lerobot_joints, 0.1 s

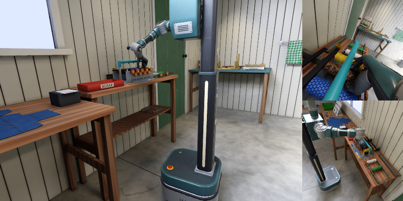R joints 92 33 -121 99 -119 100 -5, 540 -227 929, 29 -15 -95, -14 -98 11, 44, tips 15 17 124, 23 77 125, 6 76 125, -10 40 66, -21 39 60. Torso joints 763. Base. Camera -282 1073 1015, 47 -85 -25, -88 -48 -4
{"j1.pos": 91.7, "j2.pos": 33.1, "j3.pos": -121.4, "j4.pos": 99.4, "j5.pos": -118.7, "j6.pos": 99.8, "j7.pos": -5.0, "grip.pos": 46, "thumb_x.pos": 15.0, "thumb_y.pos": 17.4, "thumb_z.pos": 124.0, "index_x.pos": 23.2, "index_y.pos": 76.7, "index_z.pos": 125.2, "middle_x.pos": 6.5, "middle_y.pos": 76.3, "middle_z.pos": 125.0, "ring_x.pos": -9.8, "ring_y.pos": 40.2, "ring_z.pos": 66.1, "little_x.pos": -21.5, "little_y.pos": 39.1, "little_z.pos": 59.5, "t1.pos": 763.0, "forward.pos": 0.0, "left.pos": 0.0, "turn_left.pos": 0.0}

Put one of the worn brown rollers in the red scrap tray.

{"j1.pos": 90.4, "j2.pos": 32.6, "j3.pos": -121.8, "j4.pos": 98.5, "j5.pos": -119.5, "j6.pos": 98.9, "j7.pos": -4.3, "grip.pos": 46, "thumb_x.pos": 15.1, "thumb_y.pos": 17.1, "thumb_z.pos": 124.0, "index_x.pos": 23.2, "index_y.pos": 76.8, "index_z.pos": 125.1, "middle_x.pos": 6.4, "middle_y.pos": 76.4, "middle_z.pos": 125.0, "ring_x.pos": -9.8, "ring_y.pos": 40.4, "ring_z.pos": 65.5, "little_x.pos": -21.3, "little_y.pos": 39.1, "little_z.pos": 59.6, "t1.pos": 763.1, "forward.pos": 0.0, "left.pos": 0.1, "turn_left.pos": 0.0}
